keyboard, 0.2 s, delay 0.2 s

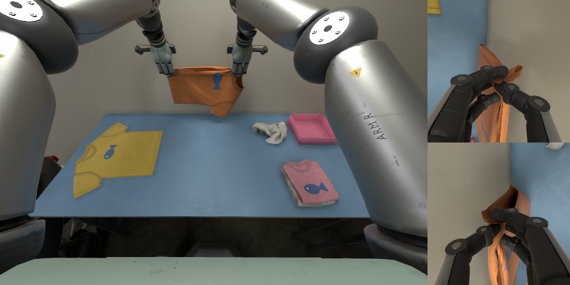R 109 278 681, 0 88 47, -1 47 -88, 2, tips 0 -6 142, 23 -1 142, 0 14 147, -23 5 145. L -201 277 679, 0 88 47, -1 -47 88, 0, tips 0 3 142, 23 3 141, 0 -15 148, -23 -3 144. Base. Head 0 49. Camera 602, 0 75 66, 100 0 0

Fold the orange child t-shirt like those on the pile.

R> x2 L> x1
